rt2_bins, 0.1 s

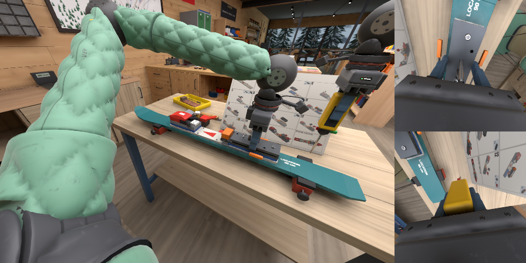R 666 -105 1049, 0 0 -100, 100 0 0, 42. L 538 75 952, 1 0 -100, -100 0 -1, 55. Base. Camera 136 48 1222, 70 45 -55, 54 -84 0

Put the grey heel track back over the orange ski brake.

0 128 128 128 128 128 128 181 128 128 129 128 128 128 149 128 128 128
